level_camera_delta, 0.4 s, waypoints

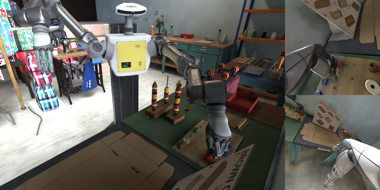R -411 227 731, 0 100 0, 34 0 -94, 104, tips 9 -10 133, 25 112 135, 7 113 135, -11 113 131. L 266 467 468, 0 100 -1, -3 1 100, 13, tips 16 -31 122, 18 -72 123, 7 -47 76, -10 -44 67. Base. Camera 1305, 1 44 90, 100 -1 0

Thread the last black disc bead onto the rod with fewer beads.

R500500500500500500500t500500500 L486505491500500500497t500498500i500502499m500500500r500500500 B500500500
